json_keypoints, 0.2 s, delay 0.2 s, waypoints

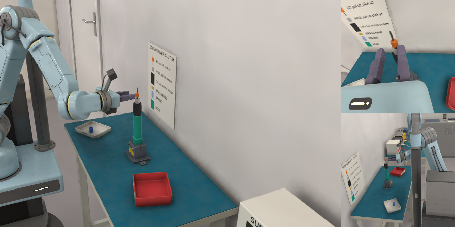R 316 436 247, -23 97 -8, 97 23 0, 24. Base. Camera 1323 72 669, -81 42 -41, 44 90 3
{"arm": {"points": [343.6, 319.2, 256.6, 294.7, 430.7, 247.3, 338.0, 440.8, 247.1]}, "base": [0.0, 0.0, 0.000]}

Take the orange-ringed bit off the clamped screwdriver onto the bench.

{"arm": {"points": [338.6, 342.0, 251.7, 290.1, 453.6, 242.5, 332.6, 463.5, 242.3]}, "base": [-0.2, 0.0, 0.000]}
